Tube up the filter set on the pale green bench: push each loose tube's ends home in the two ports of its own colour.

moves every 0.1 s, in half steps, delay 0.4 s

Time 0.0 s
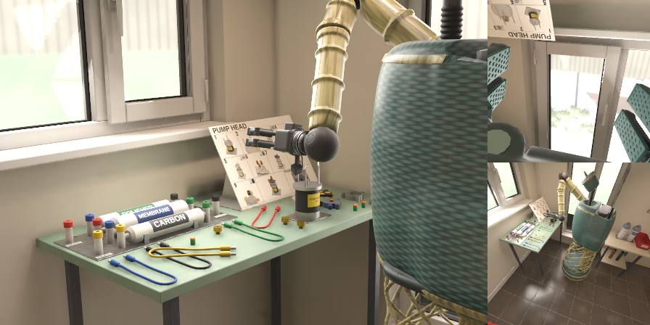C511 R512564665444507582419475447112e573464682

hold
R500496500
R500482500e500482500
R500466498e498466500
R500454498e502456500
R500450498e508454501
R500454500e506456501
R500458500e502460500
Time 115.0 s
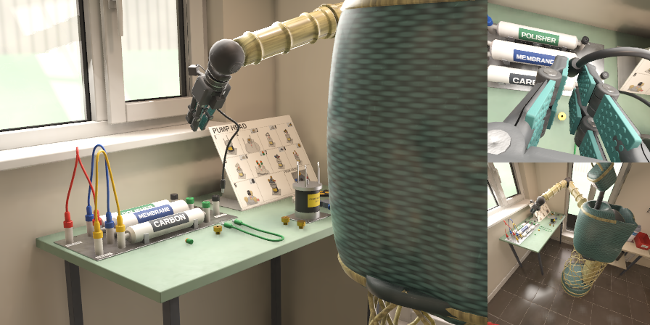C511 R467549663462574556577492563014e594478682

hold
hold
hold
hold
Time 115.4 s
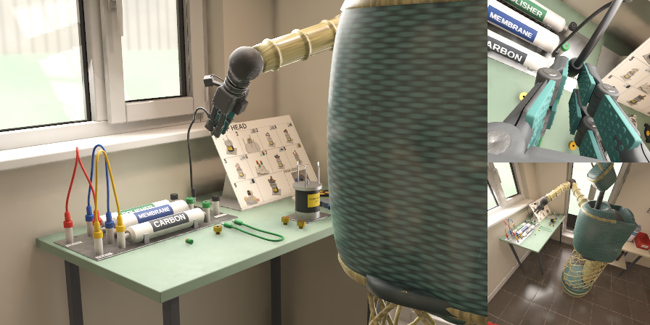C511 R478554669464575555561474575014e606482682

hold
hold
hold
hold
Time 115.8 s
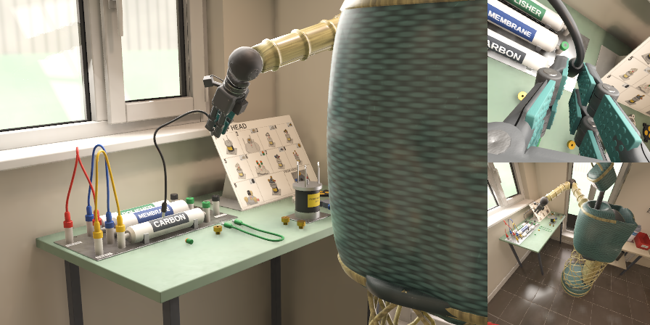C511 R478554669464575556561474575014e606481682

hold
hold
hold
hold
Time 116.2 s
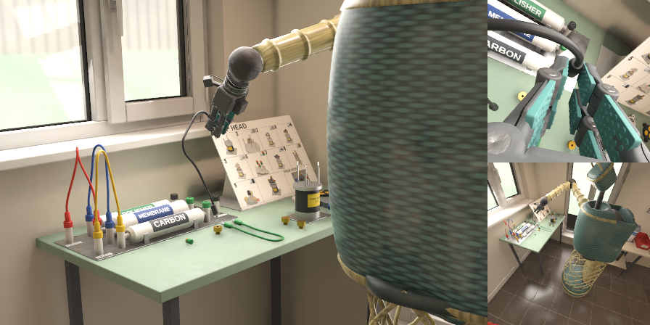C511 R478554669464575556561474575014e606481682

hold
hold
hold
hold
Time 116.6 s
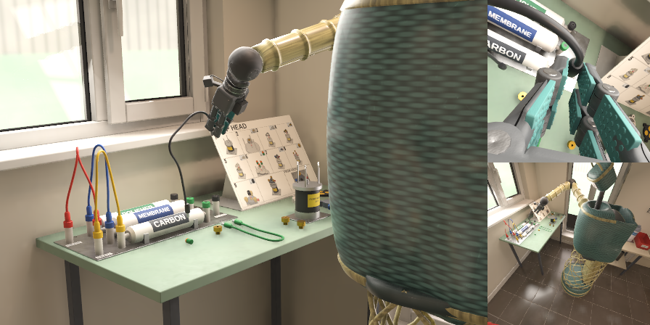C511 R478554669464575556561474575014e606481682

hold
hold
hold
hold
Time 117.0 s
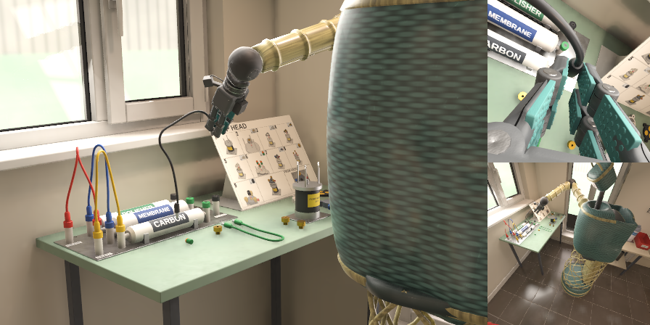C511 R478554669464575556561474575014e606481682

hold
hold
hold
hold
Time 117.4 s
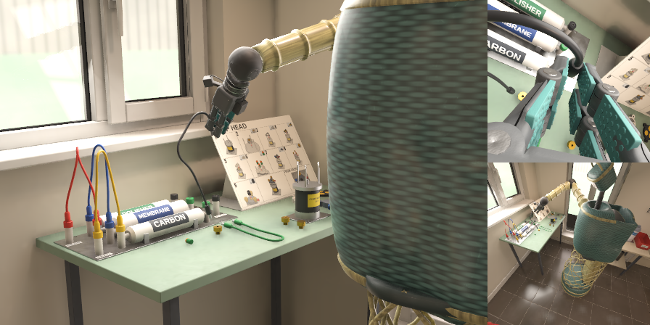C511 R478554669464575556561474575014e606481682

hold
hold
hold
hold
